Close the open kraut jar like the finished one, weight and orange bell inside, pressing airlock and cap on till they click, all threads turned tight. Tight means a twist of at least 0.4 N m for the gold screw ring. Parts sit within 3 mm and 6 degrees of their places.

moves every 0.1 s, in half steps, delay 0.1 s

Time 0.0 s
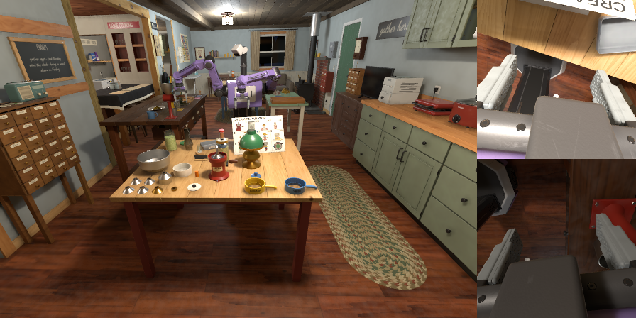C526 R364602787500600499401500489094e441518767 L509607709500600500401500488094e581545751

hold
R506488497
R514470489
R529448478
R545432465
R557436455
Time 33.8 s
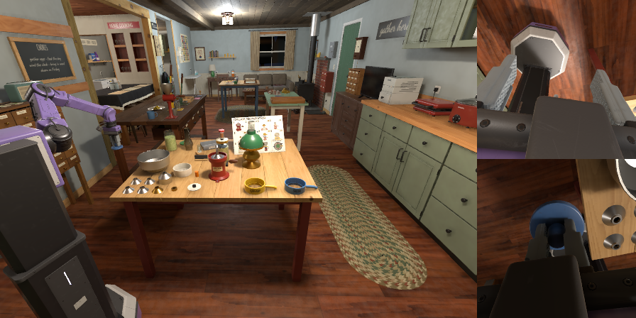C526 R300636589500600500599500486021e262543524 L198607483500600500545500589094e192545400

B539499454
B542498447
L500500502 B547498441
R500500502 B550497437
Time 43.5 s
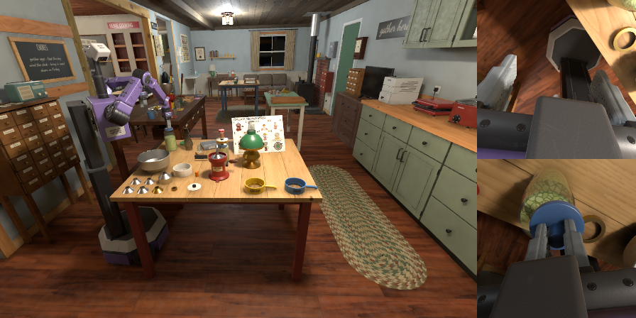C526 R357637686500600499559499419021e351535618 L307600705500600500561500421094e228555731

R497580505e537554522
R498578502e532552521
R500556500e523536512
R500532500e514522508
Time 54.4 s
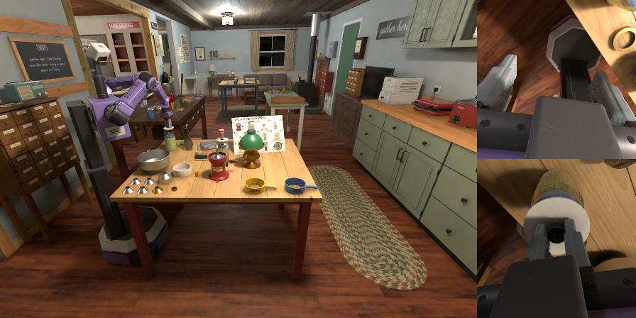C526 R356637689500600500589500454022e358539617 L307600705500600500561500421094e228554731

R496518487491500504500
R495524485487500506500
R496524489487498506500
R499520496
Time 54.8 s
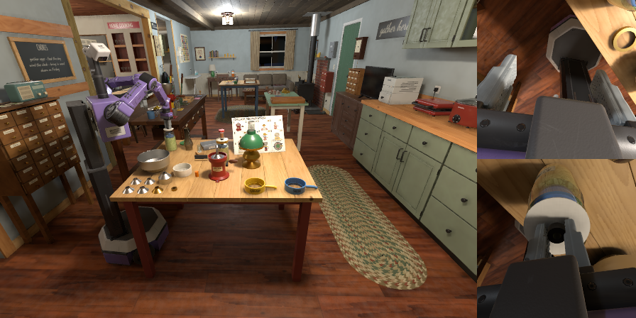C526 R355639687498600496589500454022e358540618 L307600705500600500561500421094e228554731

R500514500494500503500
R503508504
R503504506
R503502508
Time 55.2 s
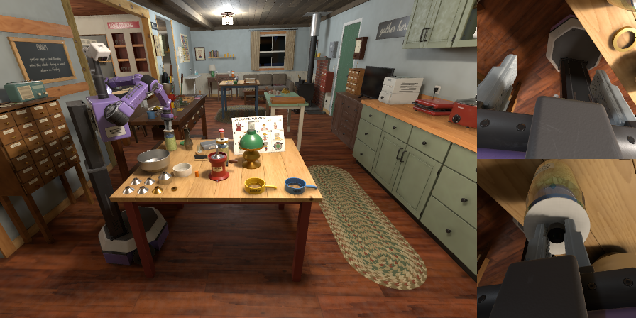C526 R356642687496600492589500454022e359543620 L307600705500600500561500421094e228554731

R503502508
R503504506502500500500
R500506502504500497500
R500508500508500497500
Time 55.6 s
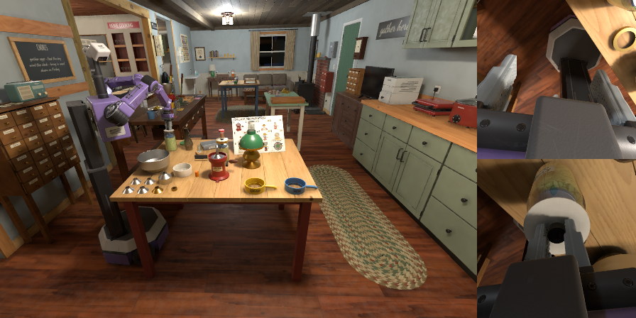C526 R356642688496600493589500454022e359544621 L307600705500600500561500421094e228554731

R500508498509500494500
R500508498511500494500
R500506498511500494500
R500504498
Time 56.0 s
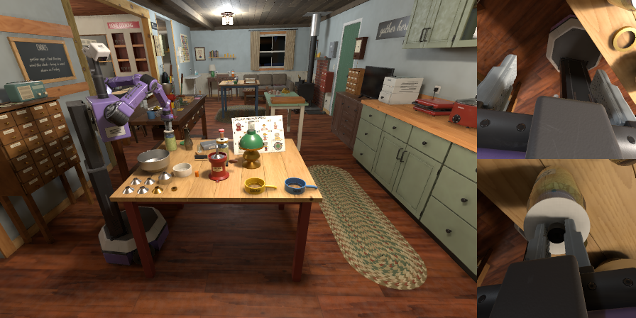C526 R356643688499600497589500454022e358542620 L307600705500600500561500421094e228554731

hold
hold
hold
hold
R500500500500500500516
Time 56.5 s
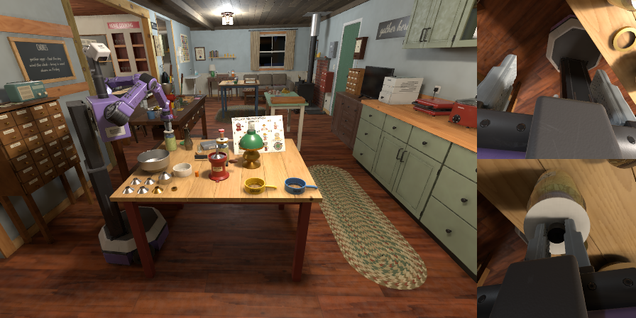C526 R356643688500600500589500454022e358541619 L307600705500600500561500421094e228554731

hold
hold
R500500500
R500488498500496500500
R500466498500492500500
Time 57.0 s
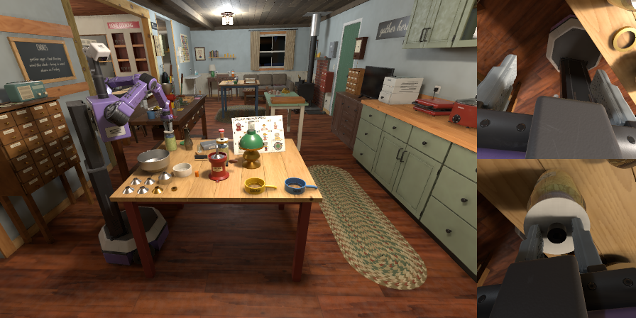C526 R356643688500600500589500454038e357541619 L307600705500600500561500421094e228554731

R496442489500482500500
R491426475500470500500e512462453
R483424454500460500528
R478432435500452500500
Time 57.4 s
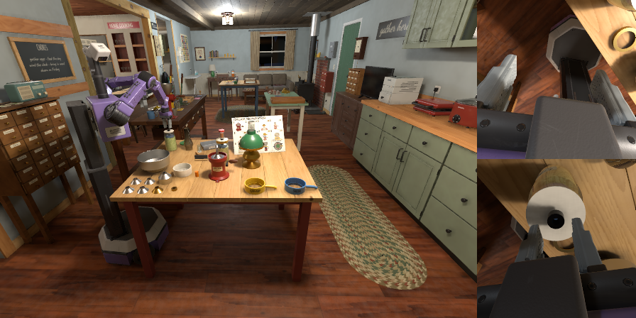C526 R355635686500600500593500463040e358537616 L307600705500600500561500421094e228554731

R473452420500450500538
R469474408500448500500
R466498405500448500500
R464520405498448500500
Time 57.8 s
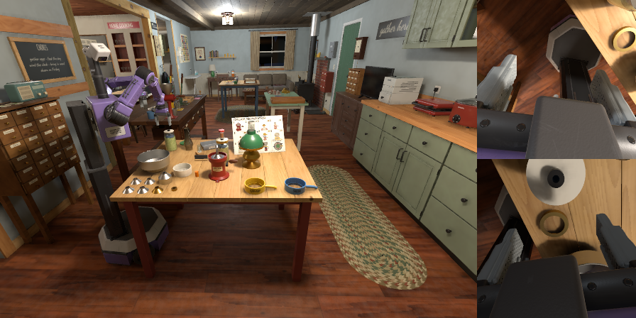C526 R351628674500600501599500489094e361530605 L307600705500600500561500421094e228555731

R467540408498448500500e529498456
R470556416498448502500
R474570423498448502500
R480580433500448502500
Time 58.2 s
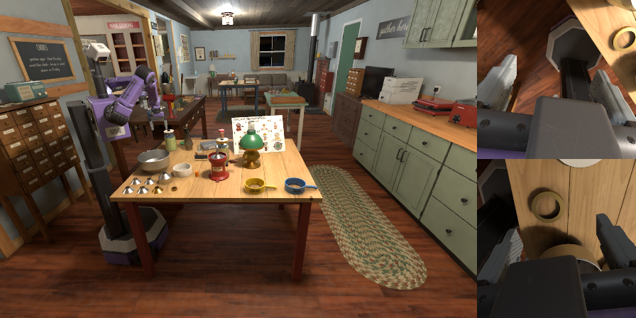C526 R346634660500600500599500516094e364528597 L307600705500600500561500421094e228555731

R483586442500448500500
R489592449500448500500
R492596457500448500500
R495600464500448500500e524550540
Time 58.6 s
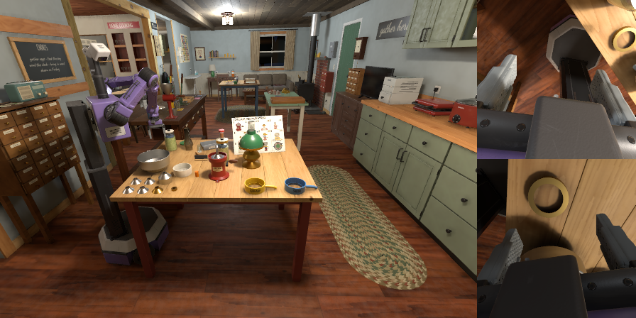C526 R344647652500600500591500542094e368532597 L307600705500600500561500421094e228555731

R499602470500448500500
R500604476500448500500
R499598484500452500500
R498588490500456500500
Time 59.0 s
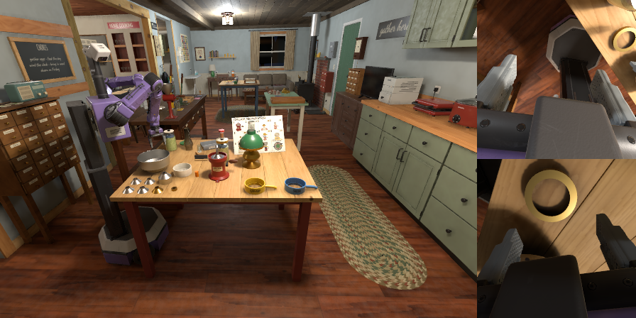C526 R344663647500600500576500565094e371540604 L307600705500600500561500421094e228555731

R499566494500466500500
R500540498
hold
hold
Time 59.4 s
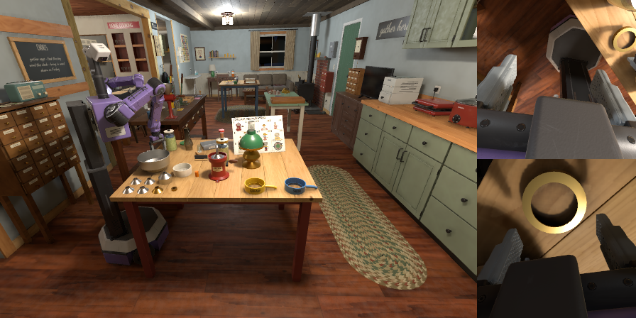C526 R344673646500600500563501578094e372547611 L307600705500600500561500421094e228555731

hold
hold
R491514508e500514512
R482528513
R480546514
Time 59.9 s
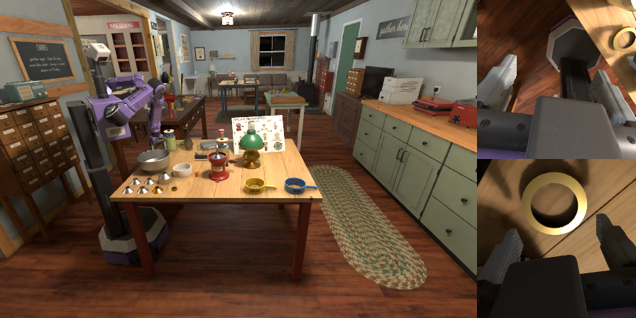C526 R344673646500600500563500578094e372548612 L307600705500600500561500421094e228555731

R484554511
R491558506
R494552503
R498538502
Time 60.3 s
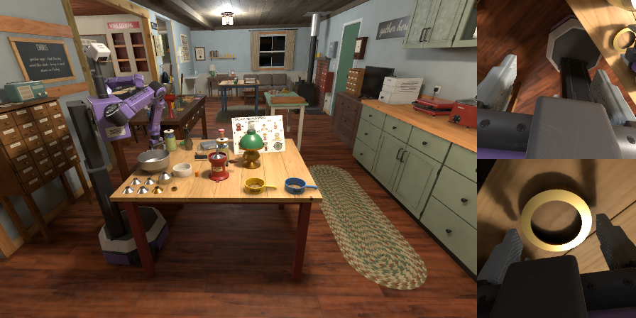C526 R341681648500600499563501578094e370554618 L307600705500600500561500421094e228555731

hold
R500508500
hold
hold
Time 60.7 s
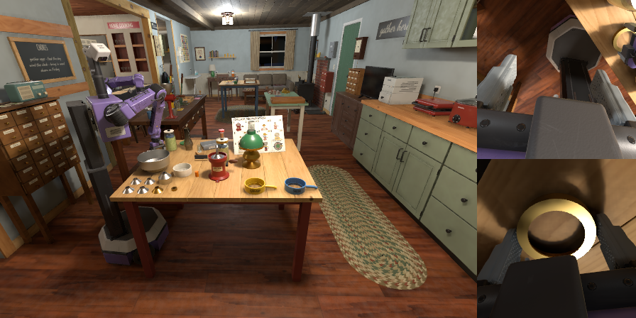C526 R341686649500600500563500578094e369557620 L307600705500600500561500421094e228555731

hold
R500500500500500500479
hold
hold
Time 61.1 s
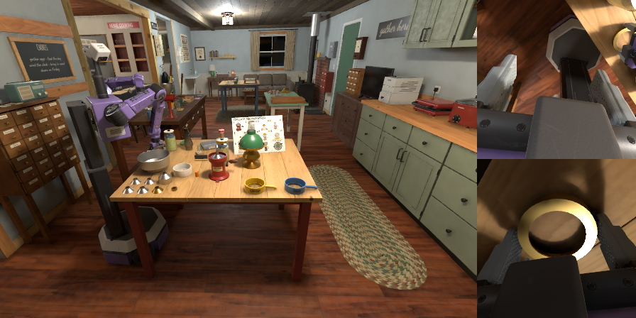C526 R341686648500600500563500578094e369557621 L307600705500600500561500421094e228555731

hold
L502502500
L508512501497494505500
L514526501490486512500
L525542502483476519500
